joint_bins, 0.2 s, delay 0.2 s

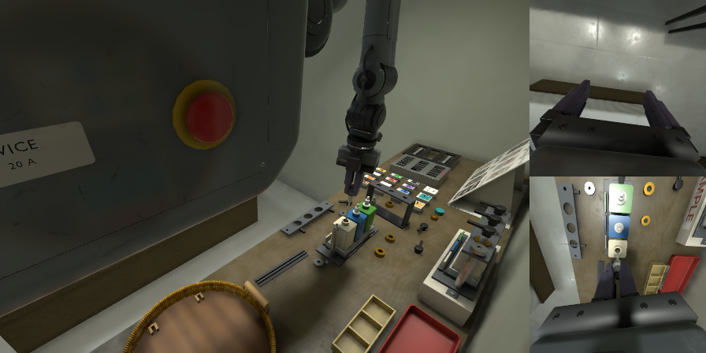R joints -12 127 -82 132 5 -6 -12, 52 -533 1035, 0 0 -100, -96 -27 0, 12. L joints 26 -10 -30 86 13 -114 20, 505 -1 1054, 0 0 -100, 0 100 0, 94. Torso joints 590. Base. Camera -247 21 1423, 67 -54 -51, -64 -77 -1

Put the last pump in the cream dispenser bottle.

127 107 133 114 123 121 128 1 128 128 128 128 128 128 128 255 128 128 128 128
